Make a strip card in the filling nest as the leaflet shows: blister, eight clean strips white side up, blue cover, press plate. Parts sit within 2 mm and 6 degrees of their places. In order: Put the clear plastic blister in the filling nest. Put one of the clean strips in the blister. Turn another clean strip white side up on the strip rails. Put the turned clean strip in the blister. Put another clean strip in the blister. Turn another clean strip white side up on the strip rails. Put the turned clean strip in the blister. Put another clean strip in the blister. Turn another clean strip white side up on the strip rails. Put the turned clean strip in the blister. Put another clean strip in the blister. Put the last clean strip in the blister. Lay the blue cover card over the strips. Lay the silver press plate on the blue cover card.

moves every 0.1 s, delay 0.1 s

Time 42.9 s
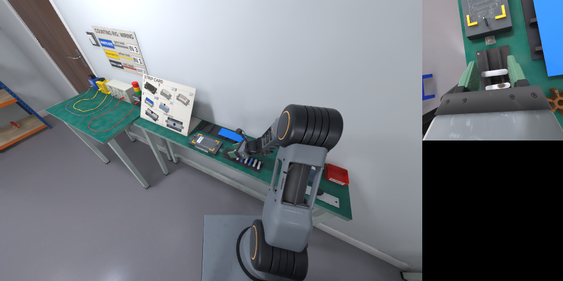C548 R523652373435567537550500587054e547550307

R460481522500499500500
R454491525500499500500
R451498527
R451500527500499501500
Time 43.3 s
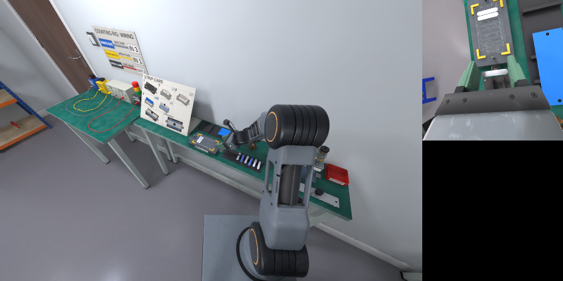C548 R506645381435567535548500588054e540549306

R451501526
R454503525500499500500
R461508521
R470514516
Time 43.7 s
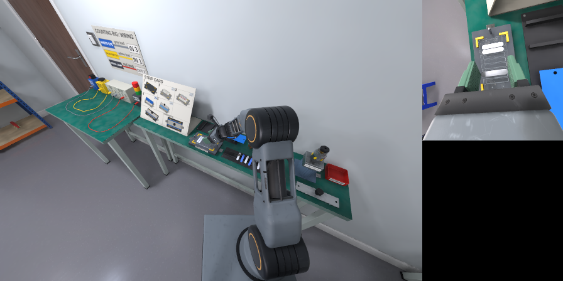C548 R486646392434567534546501589054e531554313

R481517511
R489516506
R496510503501500500500
hold
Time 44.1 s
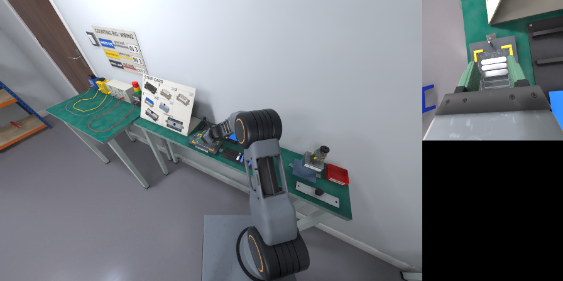C548 R479652396434567534546501589054e526561318

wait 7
R500500500500500500510
hold
hold
hold
hold
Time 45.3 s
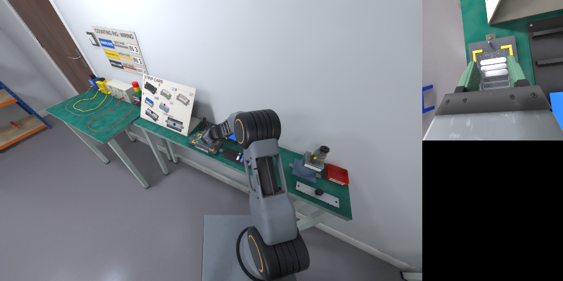C548 R479652396434567535546500589054e525561319

hold
hold
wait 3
R504493497500500501500
R510486494501499503500
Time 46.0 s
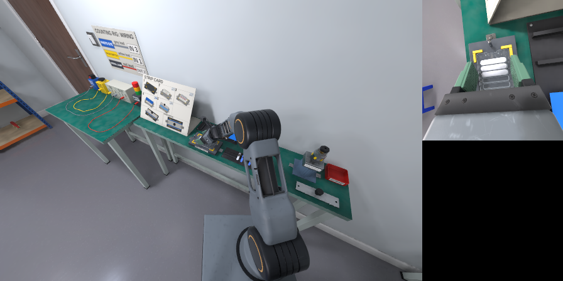C548 R479652396434567535546500589064e525561319

R523483488502499505500
R534487482503499505500
R542492476503499506500
R546496474503499506500
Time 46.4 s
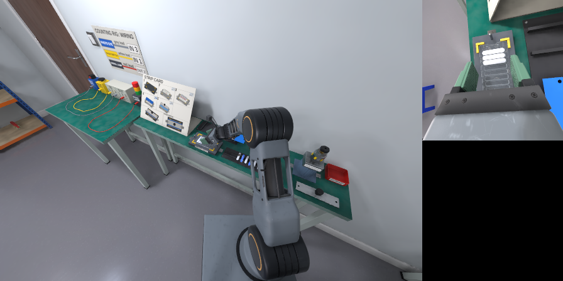C548 R487647391430562536546500589064e531556314

R548499474502499506500
R548500473502499505500
R547500473502499505500
R547500474502499505500
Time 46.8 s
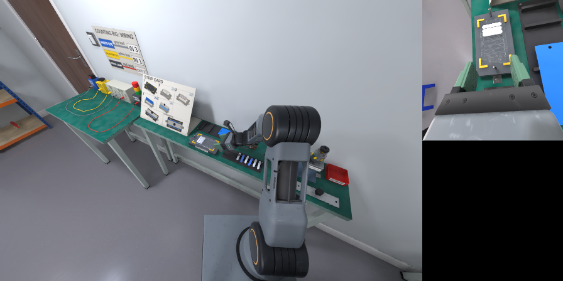C548 R507645381425555537545500589064e541552310

R545502475502499505500
R542506477502499505500
R536510480502499504500
R531513483501500503500
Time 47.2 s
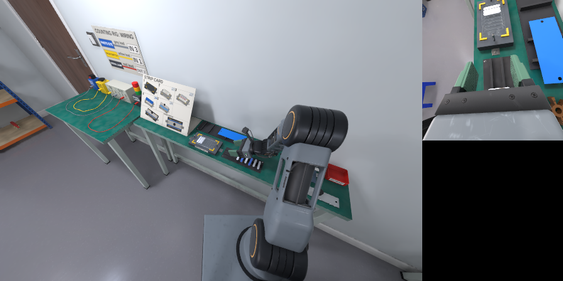C548 R526646371421548539544500590064e552551308

R524514486501500502500
R517513490
R509508495
hold
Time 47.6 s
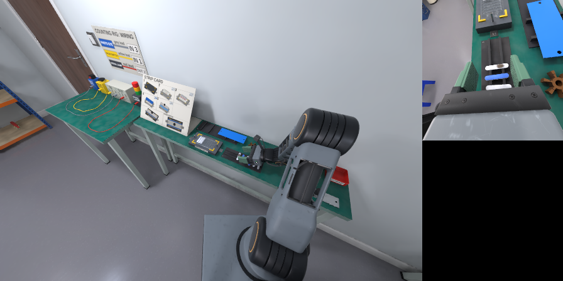C548 R536651365420545540544500590064e560555309

hold
hold
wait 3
R499503501500499500500
R499506502
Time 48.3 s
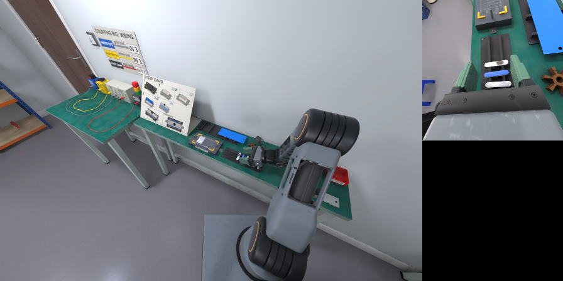C548 R537652364420545539544500590064e561555309

R499508502500499501500
R500507502500499501488
R500505501499499500500
hold
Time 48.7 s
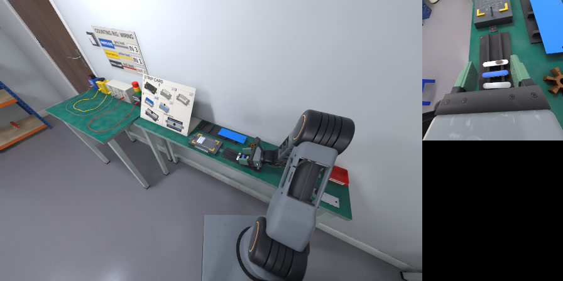C548 R537655365419544538542500591064e562558311

R500501500
hold
hold
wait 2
R499496501499500496500
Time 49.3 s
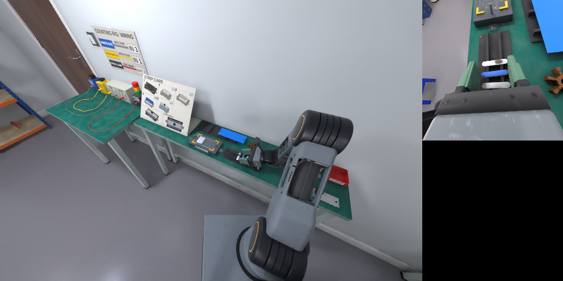C548 R537655365419545537542501591054e562558312

R498492501496500491500
R495492502492500484500
R494497503489500478500
R493500504487501474500
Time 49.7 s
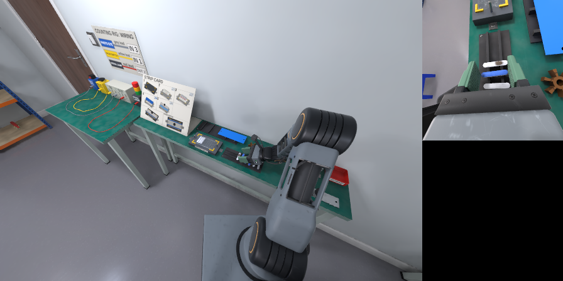C548 R536653366425556534542501591054e557553308

R493502504487501472500
R493502505486501471500
R493502505486501472500
R494503505486501472500
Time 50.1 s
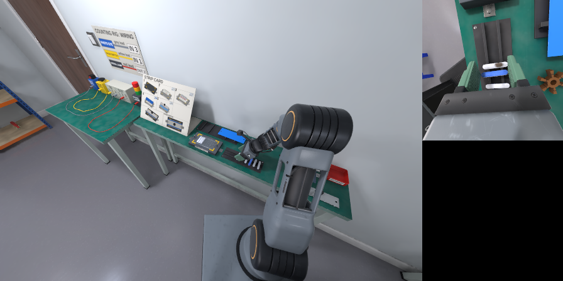C548 R533654367453586521543502590054e546547303

R494503504487501472500
R495504504486501471500
R495504503486501471500
R497504503488501474500
